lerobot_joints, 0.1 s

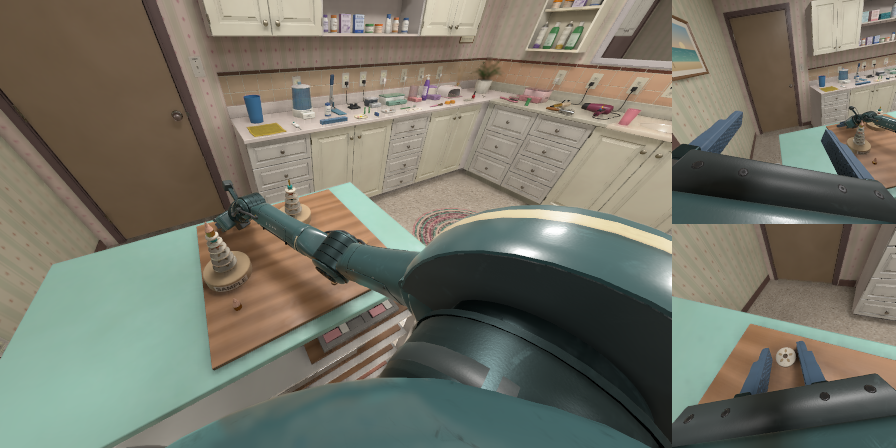R joints 52 8 -22 42 -148 38 -12, 765 -182 890, 77 22 -59, 28 -96 0, 35. L joints -3 58 69 136 -84 72 -13, 338 367 1315, 93 -35 -7, -35 -86 -38, 110. Torso joints 424. Base. Head -43 40. Camera 91 -58 1361, 56 -52 -64, -68 -73 0
{"right_j1.pos": 52.4, "right_j2.pos": 8.1, "right_j3.pos": -22.4, "right_j4.pos": 42.0, "right_j5.pos": -147.7, "right_j6.pos": 38.2, "right_j7.pos": -12.5, "right_grip.pos": 32, "left_j1.pos": -2.7, "left_j2.pos": 58.1, "left_j3.pos": 68.9, "left_j4.pos": 135.9, "left_j5.pos": -84.2, "left_j6.pos": 72.3, "left_j7.pos": -13.5, "left_grip.pos": 100, "t1.pos": 423.7, "forward.pos": 0.0, "left.pos": 0.0, "turn_left.pos": 0.0, "pan.pos": -43.1, "tilt.pos": 40.0}

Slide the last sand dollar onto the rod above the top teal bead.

{"right_j1.pos": 52.5, "right_j2.pos": 8.0, "right_j3.pos": -22.5, "right_j4.pos": 41.6, "right_j5.pos": -147.6, "right_j6.pos": 37.8, "right_j7.pos": -12.7, "right_grip.pos": 32, "left_j1.pos": -2.7, "left_j2.pos": 58.1, "left_j3.pos": 68.9, "left_j4.pos": 135.9, "left_j5.pos": -84.2, "left_j6.pos": 72.3, "left_j7.pos": -13.5, "left_grip.pos": 100, "t1.pos": 423.7, "forward.pos": -0.1, "left.pos": -0.1, "turn_left.pos": 0.0, "pan.pos": -43.1, "tilt.pos": 40.0}
